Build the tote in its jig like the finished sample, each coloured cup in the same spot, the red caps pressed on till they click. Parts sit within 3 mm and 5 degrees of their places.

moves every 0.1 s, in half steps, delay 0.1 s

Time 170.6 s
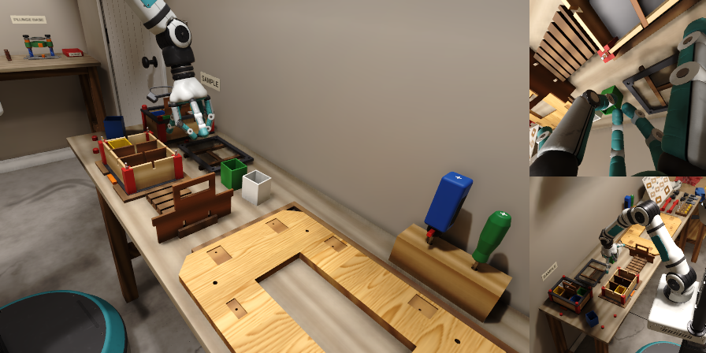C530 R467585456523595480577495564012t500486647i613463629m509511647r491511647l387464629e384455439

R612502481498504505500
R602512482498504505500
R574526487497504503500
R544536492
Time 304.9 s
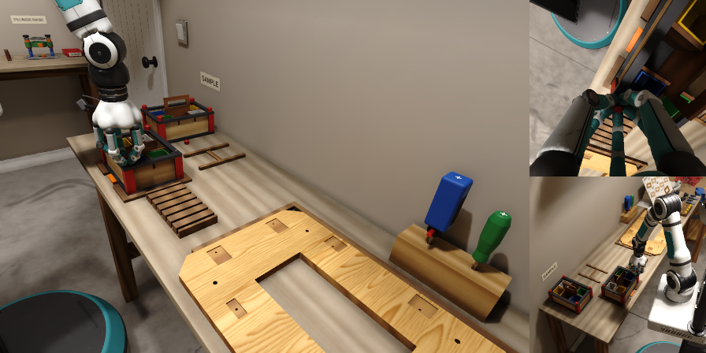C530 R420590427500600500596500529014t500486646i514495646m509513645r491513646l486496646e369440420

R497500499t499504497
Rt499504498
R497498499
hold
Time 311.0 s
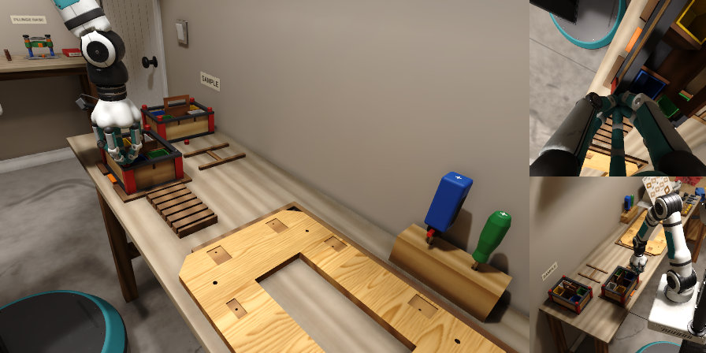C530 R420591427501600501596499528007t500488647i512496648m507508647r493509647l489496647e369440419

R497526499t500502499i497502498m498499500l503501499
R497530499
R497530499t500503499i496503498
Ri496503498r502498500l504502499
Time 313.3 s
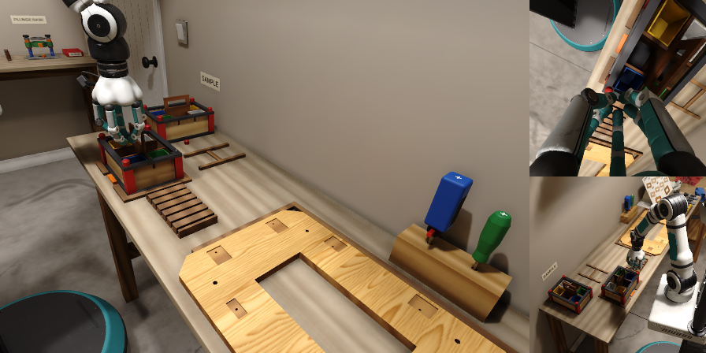C530 R422576436499600504597500524015t500485647i514495647m510513646r491512647l486495647e359436421

R530498617515514507500t500501500i499500500m499499500r500499500l501500500
R530500617515514507500t500504498i494502497m496495497r503495497l506502497
R529502615515512507500t500501500i499500500m500499500r501499500l501501499
R528502613515512507500t500499501i503499501m501501501r498502501l497499501
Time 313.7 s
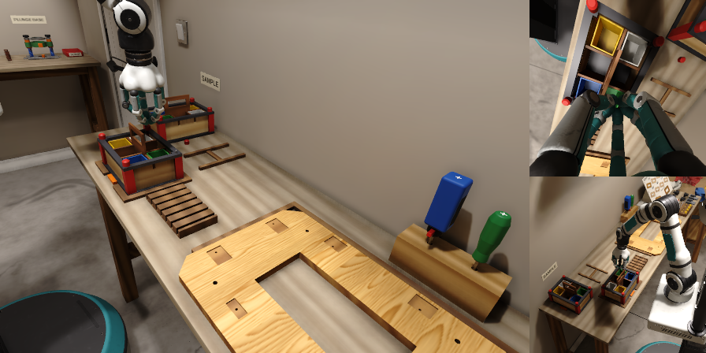C530 R428576462495599514599503515008t500488645i510497645m507510645r494509645l490496645e367440429

R529500615515514507500i504499502r498502502
R529500615515514507500
R529502615515512507500
R528508611516512509500
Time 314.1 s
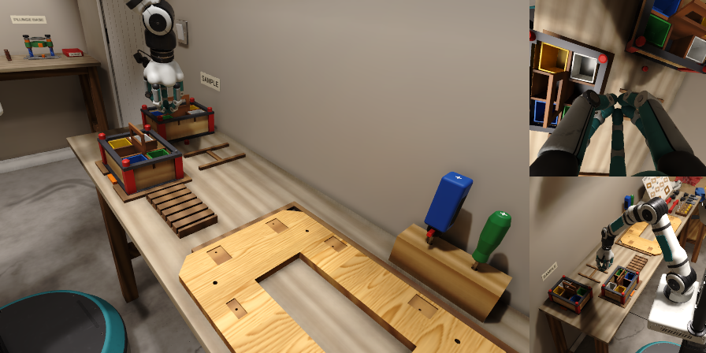C530 R434576487491597524600507506012t500486647i513496646m508511646r492511647l487496646e374447438

R526532601514512508500
R521560584511510506500
R512590549508506503500
R503606514
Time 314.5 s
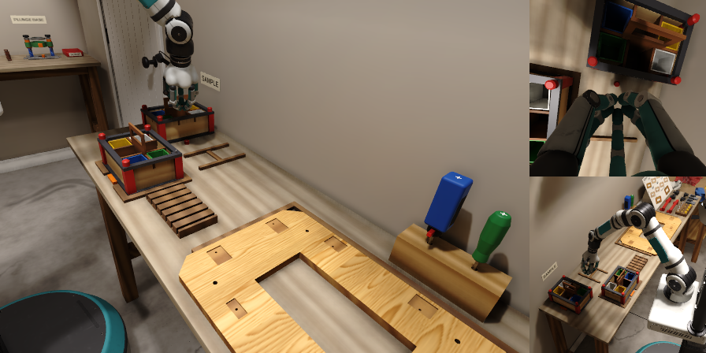C530 R439585507488594532599513499012t500486646i513496646m508511646r492511647l487495646e383459448

R501596497
R500572496
R499544496
R499524496
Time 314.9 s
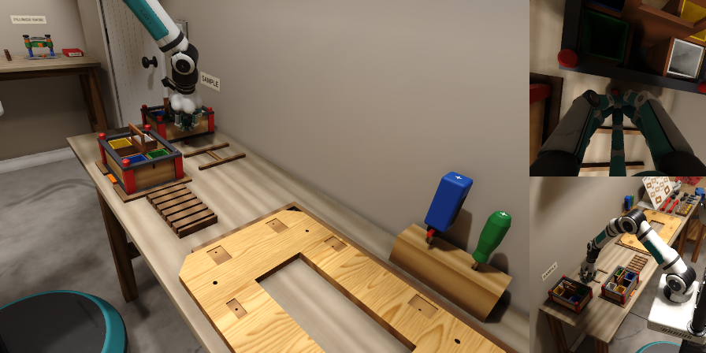C530 R439603508488593533599513499012t500486646i513496646m508511646r492511647l487495646e390468452

hold
hold
hold
hold
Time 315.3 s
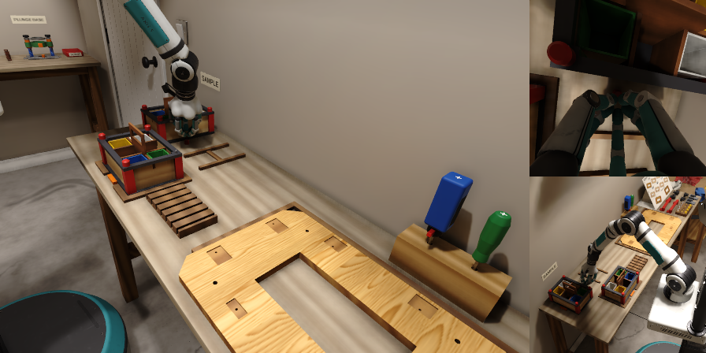C530 R439605508488593534599513499012t500486646i513496646m508511646r492511647l487495646e390469452

R499514498
R499530498
R499536498
R499532498
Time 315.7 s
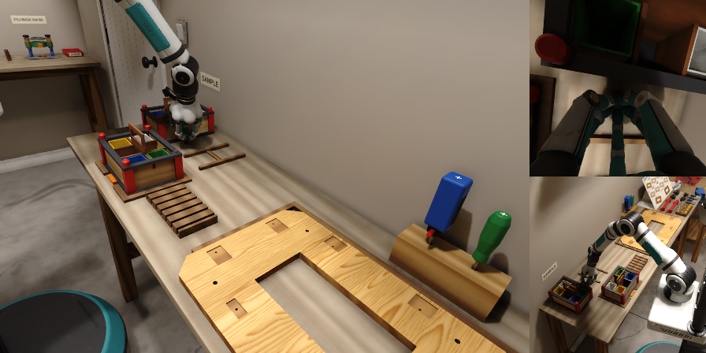C530 R439610508488593533599513499012t500486646i513496646m508511646r492511647l487495646e392472453

R499522498
R499514498
R504506494
R508504488
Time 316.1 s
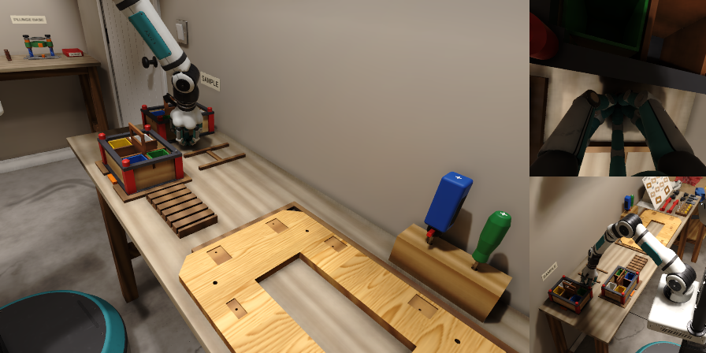C530 R440613508488593534599513499012t500486646i513495646m508511646r492511647l487495646e393475454

R516504481i499501500
R521504477500500500500
R522504474
R523504476i498502500
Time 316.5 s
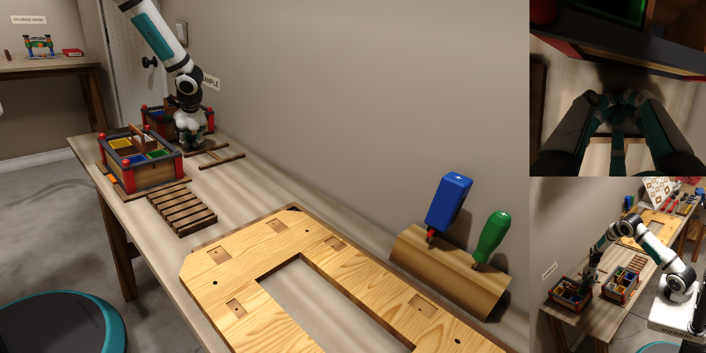C530 R444613504488593534599513499012t500486647i514495647m508511646r492511647l487495646e395476451

R518504480
R512498487i499501500
R505492492
R502486495
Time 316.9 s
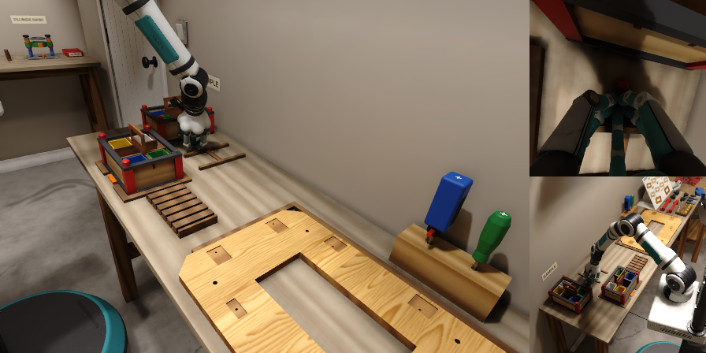C530 R447614501488593534599513499011t500486647i513496647m508511646r492511647l487495646e397477449

R499480498
R499476498
R497484499
hold
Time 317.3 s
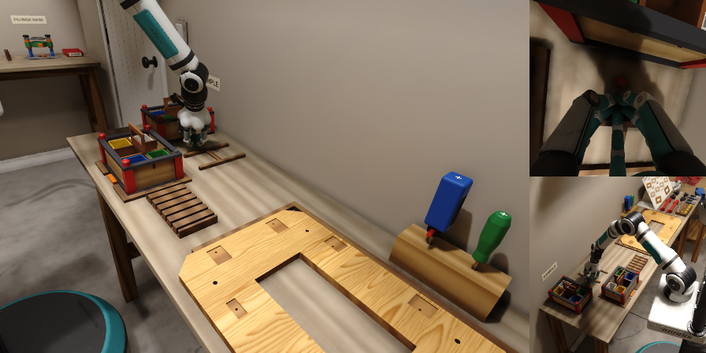C530 R447610501489593534599513499011t500486647i513496647m508511646r492511647l487495646e396474449

hold
hold
R494496507496500501500t500497500i504498499m502503500r498503500l496499500
R490496512493500503500t500494500i507497499m504505500r496506500l494498500
R487496518493498503500t500494500i506498500
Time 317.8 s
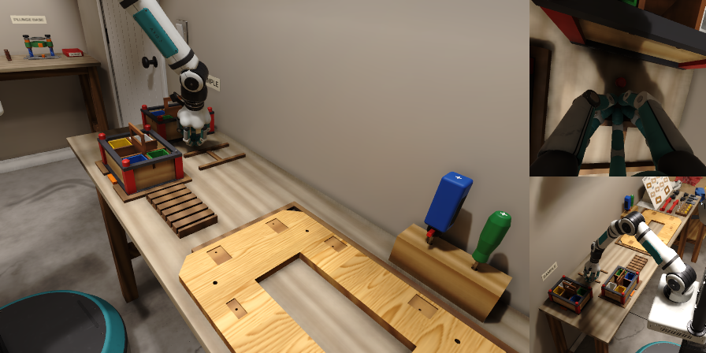C530 R447610502488594532599513499015t500484647i514495646m509512646r491512646l485495646e395474450

R487496518493498503500
R487494518491498504500
R487496516491498504500
R487498518491500504500
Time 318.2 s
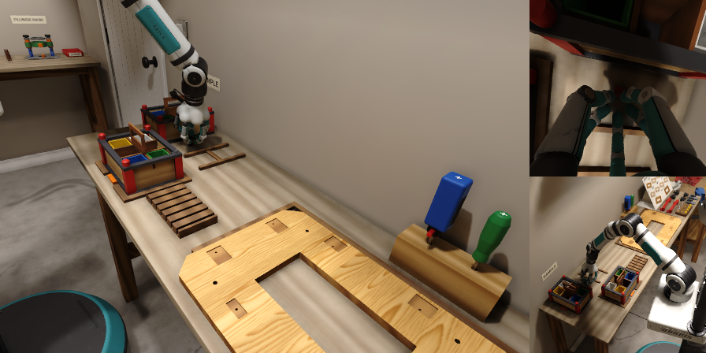C530 R444609506485595526599516499024t500480647i519494646m512516646r488516647l481494646e394475454

R489502515491500505500
R492512512
R495520504
R497522499500500500500
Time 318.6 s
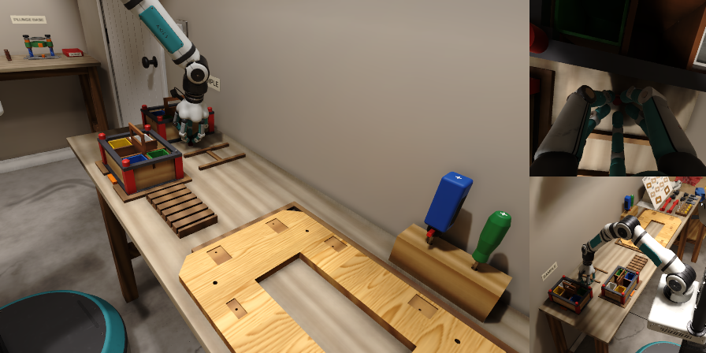C530 R442611509482596521598518499025t500480647i519494646m512516646r488517647l481494646e394478457

R499516498
R501508497497500497500
R502502495493500494500
R502500495490500491500
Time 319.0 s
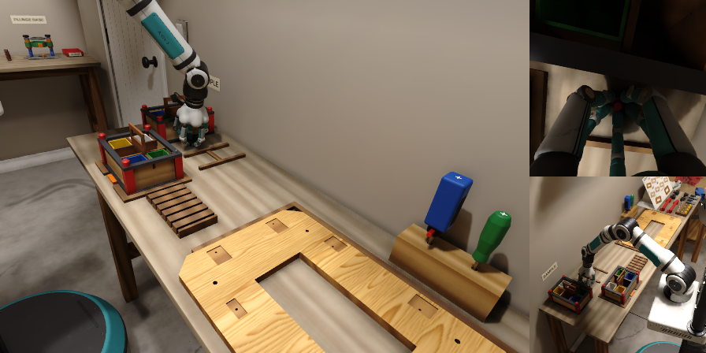C530 R443615508483597519598517498025t500480647i519494646m512516646r488516646l481494646e394480457

R502500495490500491500
R502500495490500491500
R503500492490500491500
R503500492490500491500
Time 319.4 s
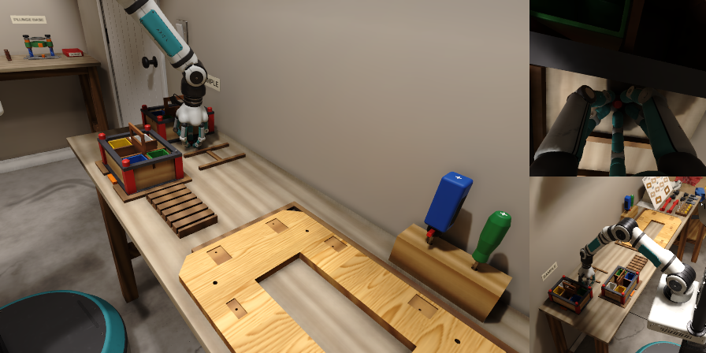C530 R443615507490599512599511497024t500480647i519494646m512516646r488516646l481494646e392479459

R503500492490500491500
R502500495490500491500
R502500495490500491500
R502500495491500493500
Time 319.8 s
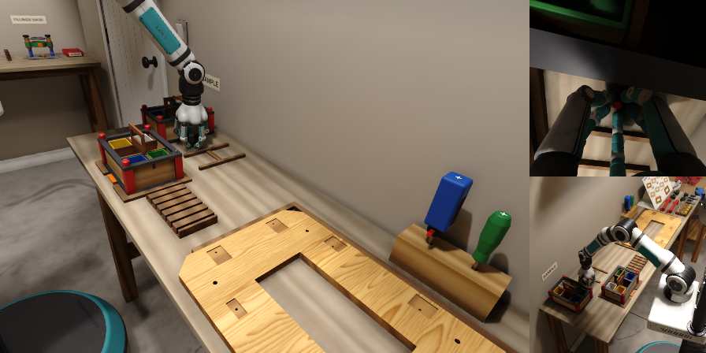C530 R445615506496600505600504497024t500480647i519494646m512516646r488516646l481494646e391478461

R502500495492500495500
hold
R499498498499500498500
hold
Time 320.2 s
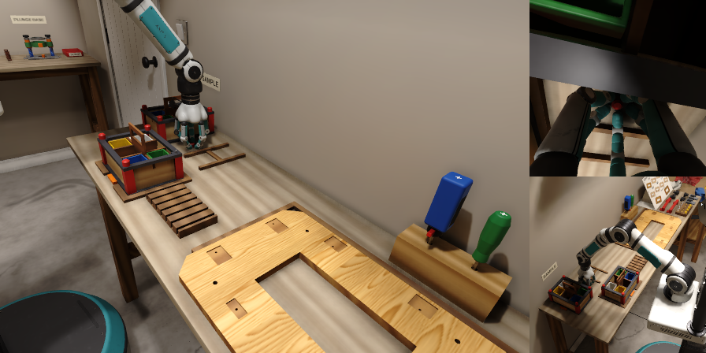C530 R445616505500600500600500497024t500480647i519494646m512516646r488516646l481494646e390479462

hold
Rt500502500i499500500m499500500r501499500l501501500
Rt500505500i496501500m497497500r503496500l504502500
hold
Rt500504500i495501500m498496500r503496500l504501500
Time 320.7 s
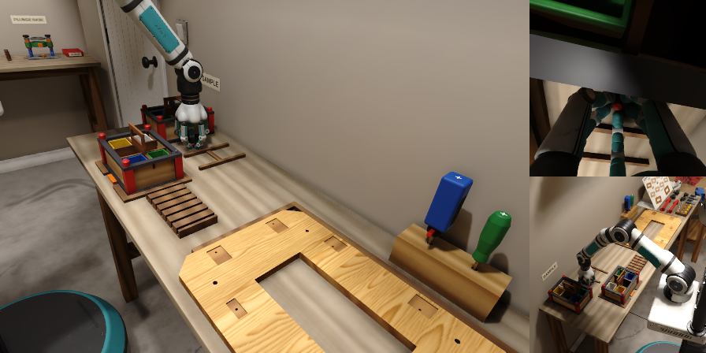C530 R445616505500600500600500497020t500483647i517494647m511515646r490515647l483495647e390479462

Rt500502499i497501499m499498499r502497499l503501499
Rt500505497i493503496m496494496r504494496l507502496
Rt500509495i488504493m493490493r507490493l512504493
Rt500509495i488504492m493490493r508490492
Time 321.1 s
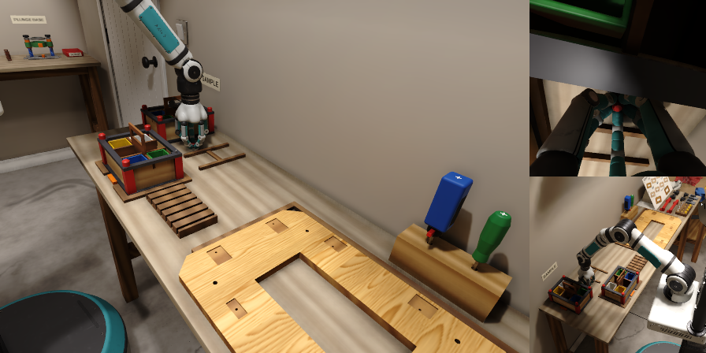C530 R445616505500600500600500497014t500485646i515495646m509513646r491512646l486495646e390479462

hold
Ri489504493
R499496498r507491494
R499478498
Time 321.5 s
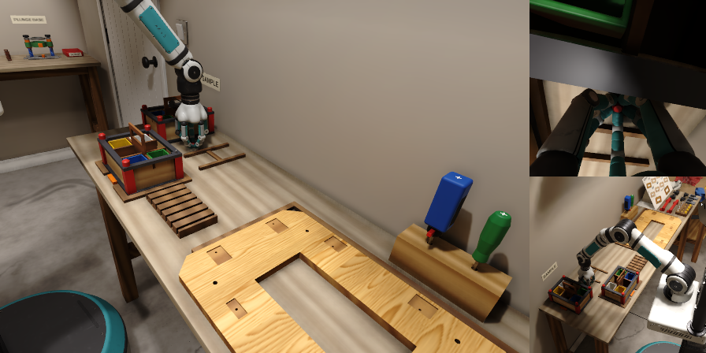C530 R445616505500600500600500497013t500486646i514496645m509512645r492512645l487496645e390478462

R499462498
R499462498
R499472498
R499486498
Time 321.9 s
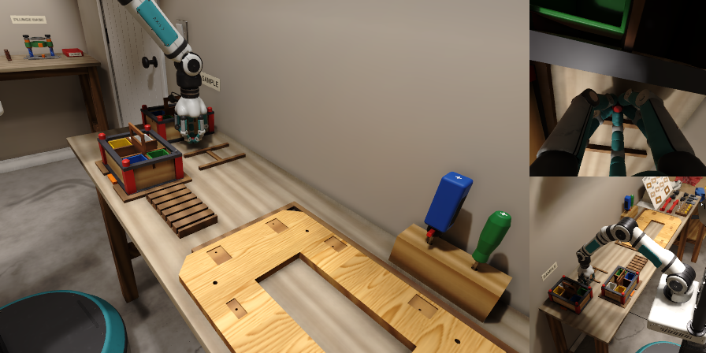C530 R445609505500600500600500497013t500486646i514496645m509512645r491512646l487496645e388474461

R499494498
hold
hold
R499480498
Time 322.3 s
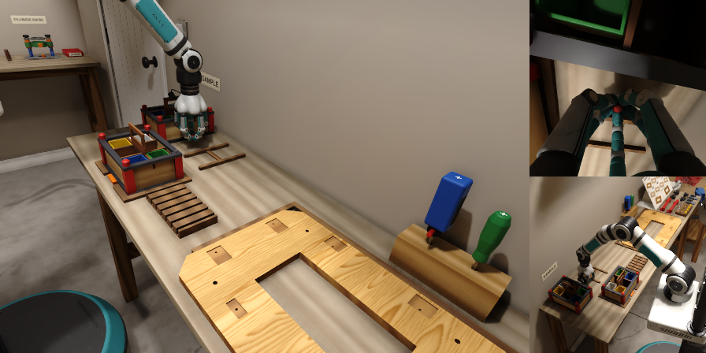C530 R445608505500600500600500497013t500486646i514496645m509512645r491512646l487496645e388474460

R499456498
R500428496
R499412485
R500420451i489503494r507490493
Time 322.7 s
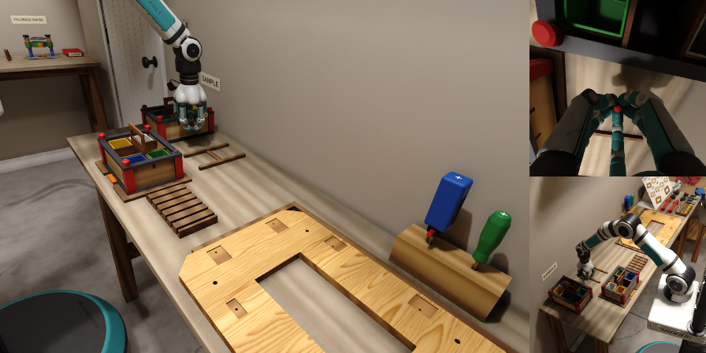C530 R445595504500600501600500497013t500486646i514496645m509512645r491512646l487496645e384465457

R501442412498500501500
R502468388
R503488379
R502498377
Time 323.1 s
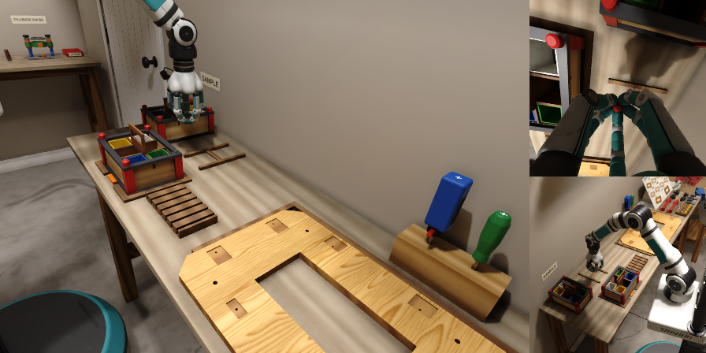C530 R446587483500600500600500497013t500486646i514495645m509512645r491512645l487496645e381455445

R501500380
R501500384
R501500390
R501504412
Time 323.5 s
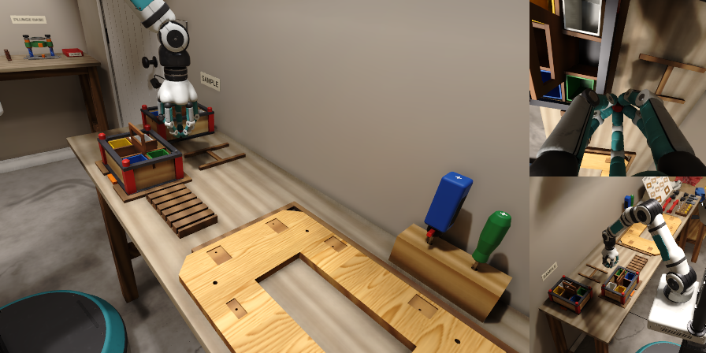C530 R446587458500600500600500497013t500486646i514495645m509512645r491512645l487496645e381450433

R499506436
R499508464
R500508483
R497506493
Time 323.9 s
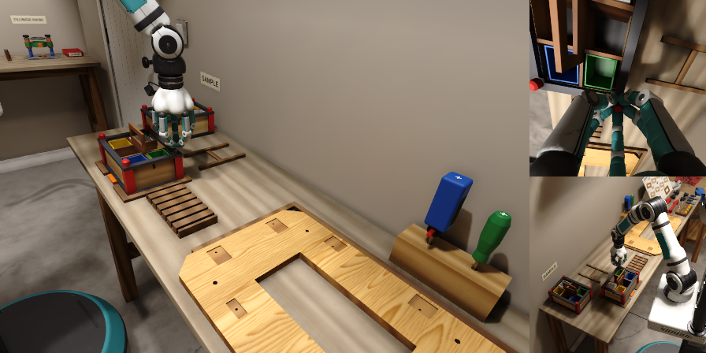C530 R446589449500600500600500497013t500486646i514495645m509512645r491512645l487496645e382450430

hold
R497498499
hold
hold
hold
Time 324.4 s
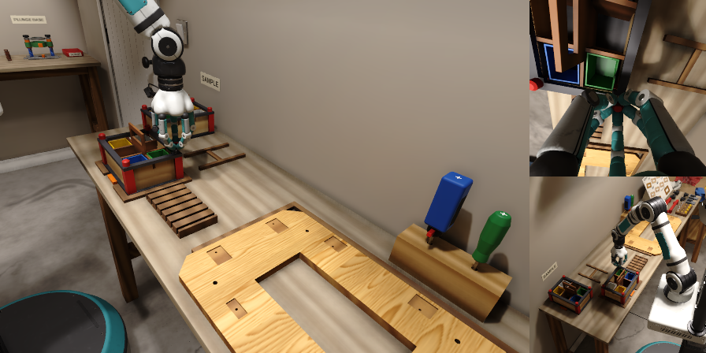C530 R446590449500600500600500497013t500486646i514495645m509512645r491512645l487496645e382450430

R497500499
R497504499i489503494m493492495r508491493l510504494
R497508499502498499500
R500510500
R499510498
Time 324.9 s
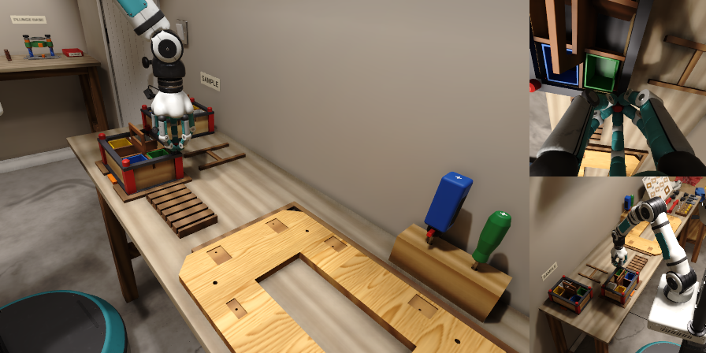C530 R446591449500600500600500498013t500486646i514495645m508513645r492512645l487496645e383451430

R499510498
R497508499
hold
R499496498t500506497i491503495m495492495r506492495l507504496
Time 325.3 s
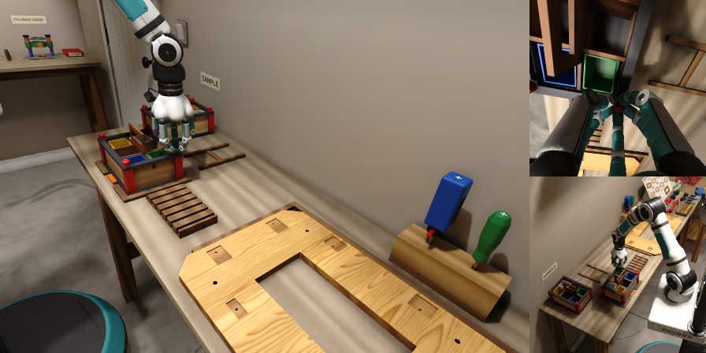C530 R446593449500600500600500498013t500486645i514495645m508513646r492512645l487496645e384452430

hold
Rl507503496
hold
hold
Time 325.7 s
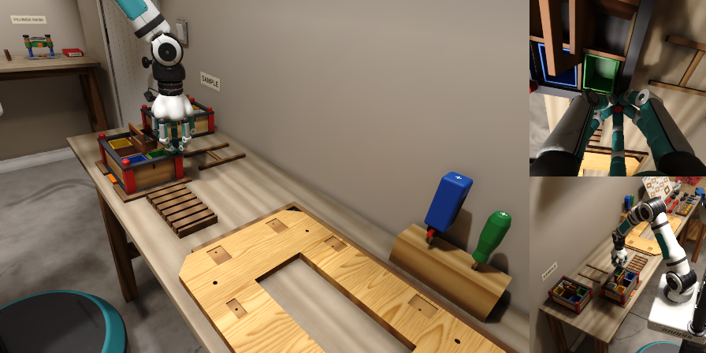C530 R446592449500600500600500498013t500486646i514495645m509513646r492512646l486496645e383451430

hold
R498490501
R497484499
R497486499
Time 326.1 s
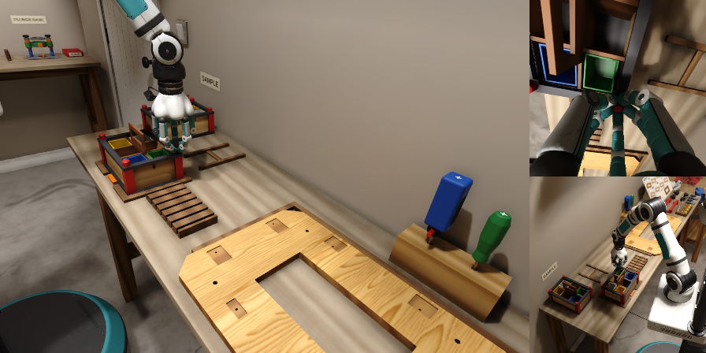C530 R446591449500600500600500498013t500486646i514495645m509513646r492512646l486496645e382451430

R499494498i491504495m494492494r507491494l508503495
hold
Rt500507496m493491494r507490493l509503495
Ri490504494
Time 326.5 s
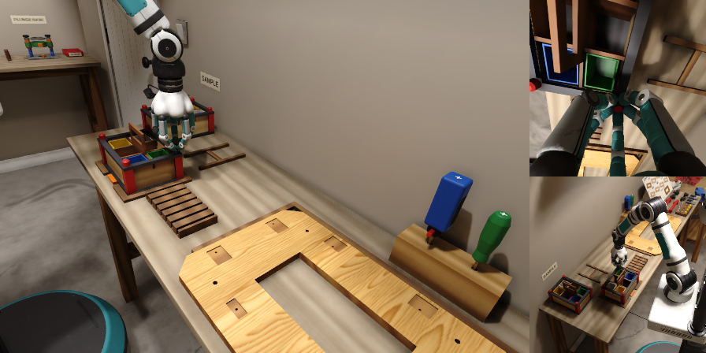C530 R446590449500600500600500498013t500486645i514495645m509513645r492512646l487496645e382450430

hold
hold
R497500499500502500500
R497504499
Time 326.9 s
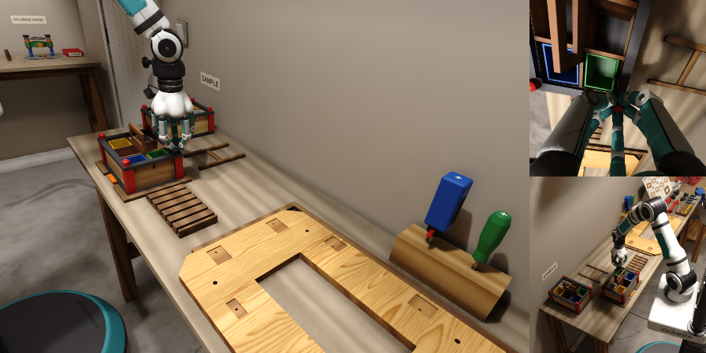C530 R446590449500600500600500497013t500486645i514495645m508513645r492512646l487496645e382450430

R497506499
R497508499
R497508499
R497508499
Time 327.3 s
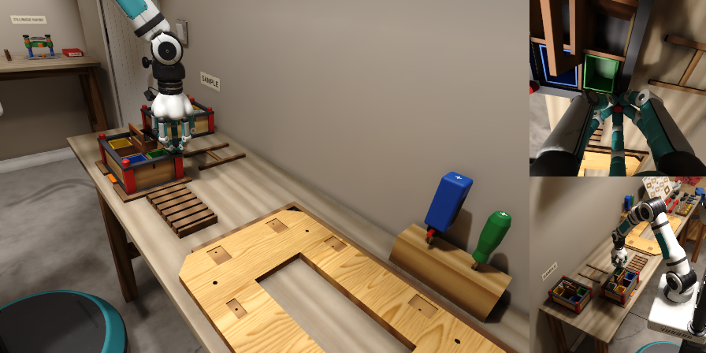C530 R446592449500600500600500497013t500486645i514495645m508513645r492512646l487496645e383451430

R499506498
hold
hold
hold
Rt500504498i495502497m497495497r504495497l504502498
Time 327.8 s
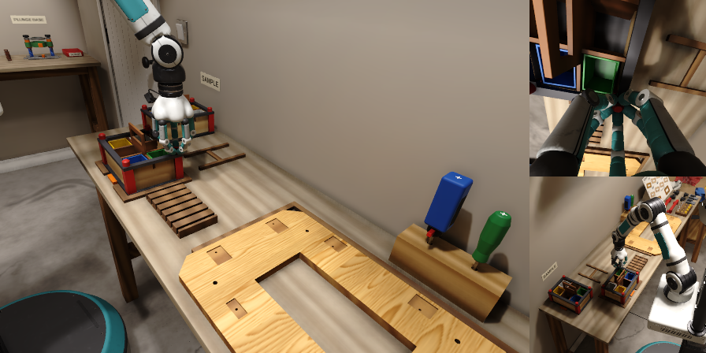C530 R446593449500600500600500497013t500486645i514495645m508513645r492512645l487496645e384452430

Rt500501500i499500500m500499500r500499500l501500500
Rt500499500i501500500m500501500r500501500l499500500
Rm500501500r500501500
Rt500499499i501500499m500501499r500501499l499500499
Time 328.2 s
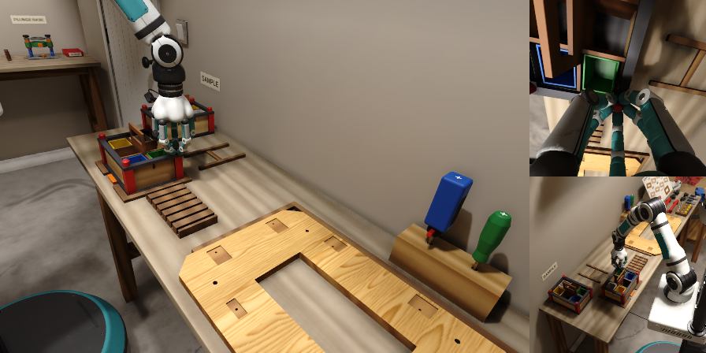C530 R446593449500600500600500497016t500484646i516495646m509514646r491513646l485495646e384452430

Rm501501499r499501499
Rt500495500i505499500m503504500r497504500l495498500
Rt500494501i505498501m504504501r497504501l494498501
R497498499m503503501r497504501
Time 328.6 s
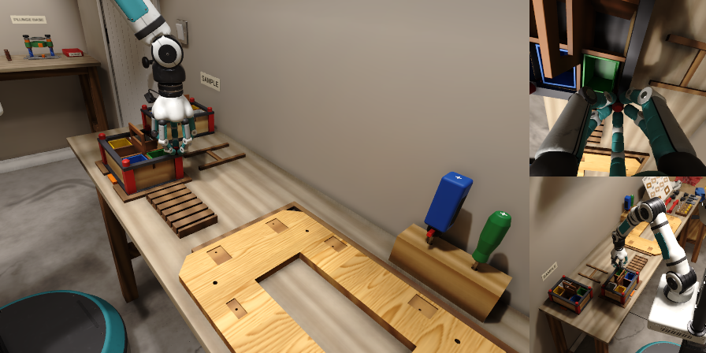C530 R446593449500600500600500497024t500480646i519494646m512517646r489516646l481494645e384452430

Rl497499501
hold
R499496498t500499500i501500500
R499494498
R497488499
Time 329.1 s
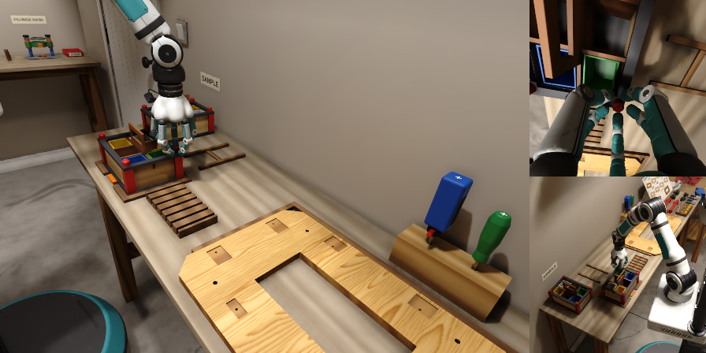C530 R446593449500600500600500497029t500477646i521493646m513518646r487518646l479493646e384452430

R497484499
R497482499
R499484498
hold
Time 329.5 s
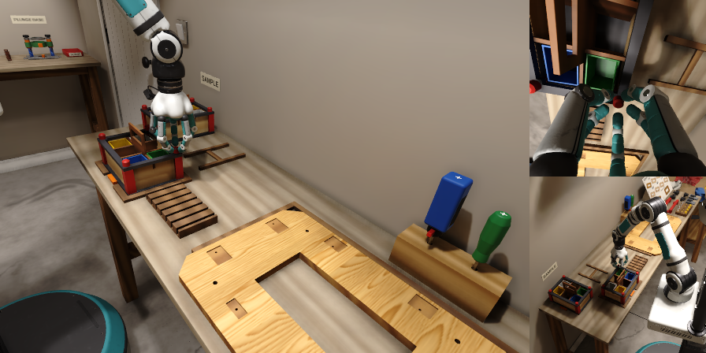C530 R446590449500600500600500497029t500477646i521493646m513518646r487518646l479493646e382450429

hold
hold
Rt500503500i498501500m499498500r502497500l502501500
R497496499t500504500i496501500m498497500r502496500l504501500
Rt500504500r502496500
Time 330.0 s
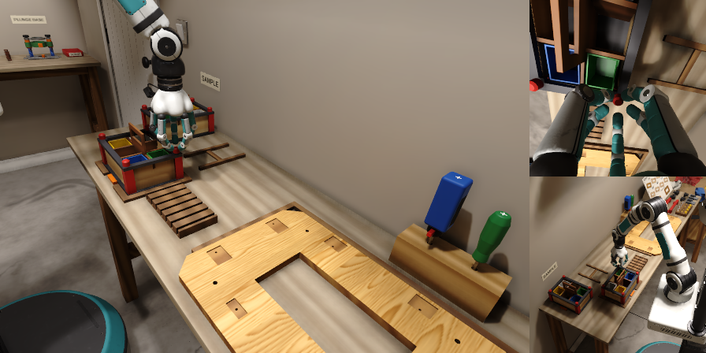C530 R446590449500600500600500497027t500479646i521493646m513517646r488517647l479493646e382450429

Rt500504500i496501500m498497500r503496500l504501500
Rt500504500i496502500m498497500r503496500l504501500
Rt500504500i496502500m498497500r503496500l504501500
Rt500504500i496502500m498497500r503496500l504502500
